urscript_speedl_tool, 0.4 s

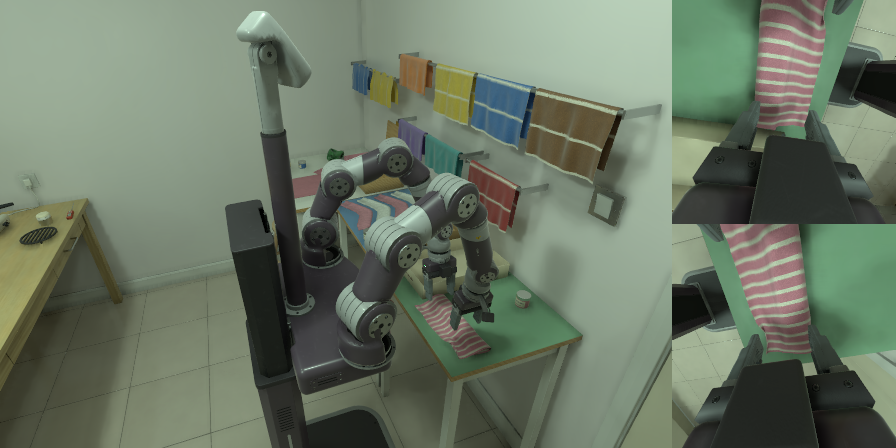R 327 843 845, -4 99 17, 96 -1 29, 66. L 281 843 974, 5 99 -16, -96 0 -29, 66. Base. Camera 927, -3 50 86, 100 6 0

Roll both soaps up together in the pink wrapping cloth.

speedl(in_tool([0.022, 0.054, 0.056, 0.01, 0.33, 0.01]), a=5) # right
rq_move(65) # right
speedl(in_tool([0.020, -0.060, 0.053, -0.01, 0.36, -0.02]), a=5) # left
rq_move(66) # left
set_base([0.000, 0.000, 0.000])
